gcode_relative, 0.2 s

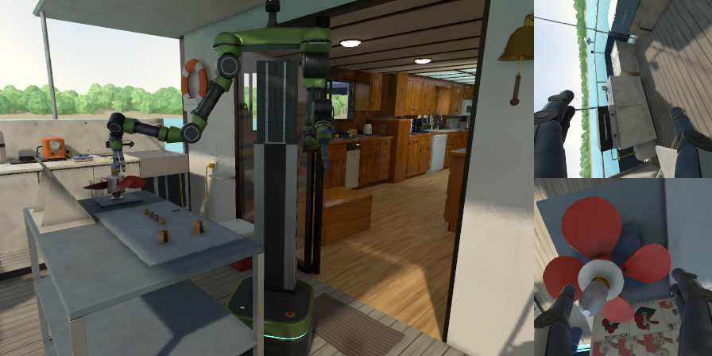R 297 -734 185, 0 0 -100, 68 74 0, 126, tips 0 -75 146, 12 74 147, -12 74 147. L 495 313 332, 91 20 -37, -36 -8 -93, 126, tips 0 75 145, 12 -74 147, -12 -74 147. Base. Camera 1697 360 456, -96 -22 -20, -23 97 0

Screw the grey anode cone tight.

T1 G91 G1 X-2.3 Y-4.4 Z0.7 A0.0 B0.0 C4.2 S111.5
T1 M100 (thumb) 0.0 10.4 0.6
T1 M100 (index) 0.0 -11.2 -0.3
T1 M100 (middle) 0.0 -10.2 0.0
